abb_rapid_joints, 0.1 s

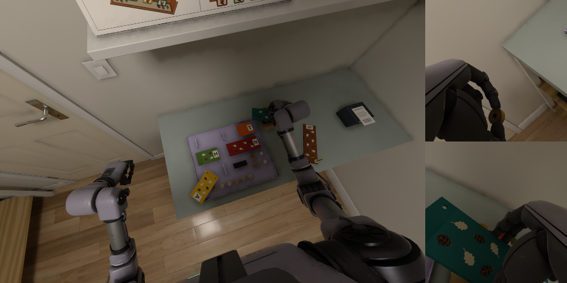R joints 8 27 102 11 -75 27, 515 -449 115, 0 -1 -100, 93 -37 1, 70, tips 15 4 125, 24 90 125, 5 90 125, -12 43 55, -28 40 51. L joints -7 18 133 18 -87 5, 410 300 147, 0 0 -100, -99 15 0, 8, tips 15 -29 109, 22 -60 110, 5 -43 68, -12 -41 60, -27 -39 54. Torso joints 557. Base. Head -17 69. Camera 213 -16 784, 34 -11 -93, -29 -96 0
T_ROB_R: MoveAbsJ [7.6,27.0,102.3,11.0,-75.2,26.8], vmax, fine, tool0;
T_ROB_R: g_MoveTo 70.4;
T_ROB_R: Set_thumb [15.1,4.5,124.7];
T_ROB_R: Set_index [24.4,89.9,125.5];
T_ROB_R: Set_middle [5.0,89.9,125.1];
T_ROB_R: Set_ring [-11.8,43.2,55.3];
T_ROB_R: Set_little [-27.7,40.1,50.9];
T_ROB_L: MoveAbsJ [-7.2,17.5,133.2,17.7,-86.8,4.6], vmax, fine, tool0;
T_ROB_L: g_MoveTo 7.6;
T_ROB_L: Set_thumb [14.8,-29.2,108.5];
T_ROB_L: Set_index [22.1,-60.2,109.6];
T_ROB_L: Set_middle [5.0,-43.4,67.8];
T_ROB_L: Set_ring [-11.5,-41.3,60.5];
T_ROB_L: Set_little [-27.3,-38.5,54.4];
Set_torso [557.2];
Set_base [0.0,0.0,0.0];
Set_head [-17.1,68.8];

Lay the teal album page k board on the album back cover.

T_ROB_R: MoveAbsJ [0.2,43.3,102.6,33.3,-63.5,17.6], vmax, fine, tool0;
T_ROB_R: g_MoveTo 55.7;
T_ROB_R: Set_thumb [15.2,16.7,124.5];
T_ROB_R: Set_index [24.4,83.3,125.9];
T_ROB_R: Set_middle [5.0,83.4,125.3];
T_ROB_R: Set_ring [-11.6,42.4,56.0];
T_ROB_R: Set_little [-27.5,40.2,50.9];
T_ROB_L: MoveAbsJ [-7.1,17.3,133.2,17.5,-86.9,4.4], vmax, fine, tool0;
T_ROB_L: g_MoveTo 0.0;
T_ROB_L: Set_thumb [15.5,-31.9,107.8];
T_ROB_L: Set_index [22.1,-56.8,108.0];
T_ROB_L: Set_middle [5.0,-43.4,67.9];
T_ROB_L: Set_ring [-11.5,-41.2,60.6];
T_ROB_L: Set_little [-27.6,-39.0,54.0];
Set_base [0.1,0.2,0.0];
Set_head [-17.0,68.8];
